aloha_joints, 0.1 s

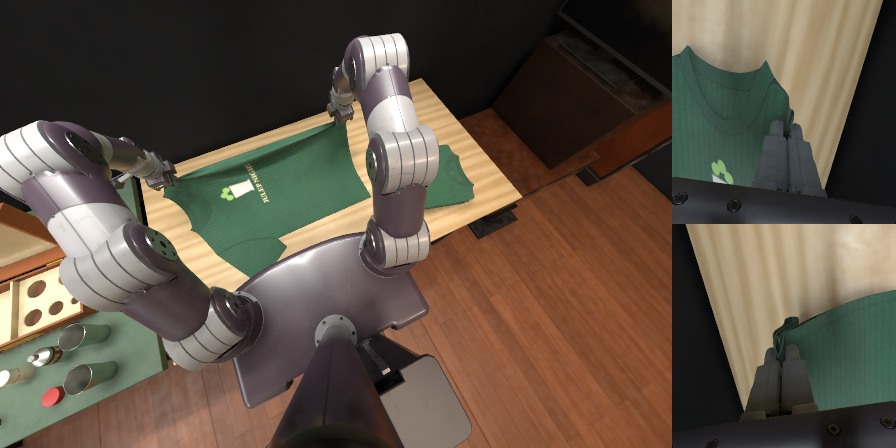R joints 13 34 32 71 0 24 -103, 584 -312 192, 33 -8 -94, -94 -1 -33, 6. L joints 12 40 17 82 0 20 -102, 583 299 190, 33 7 -94, 94 -2 33, 5. Torso joints 786. Base. Camera -6 -23 835, 32 -15 -94, -42 -91 0
[0.207, 0.704, 0.301, 1.435, -0.004, 0.353, -1.779, 0.05, 0.232, 0.592, 0.555, 1.231, 0.000, 0.416, -1.798, 0.07, 0.786, 0.000, 0.000, 0.000]

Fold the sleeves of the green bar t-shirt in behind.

[0.214, 0.619, 0.310, 1.493, -0.001, 0.311, -1.789, 0.02, 0.228, 0.500, 0.567, 1.289, 0.012, 0.382, -1.803, 0.08, 0.786, 0.000, 0.000, 0.000]
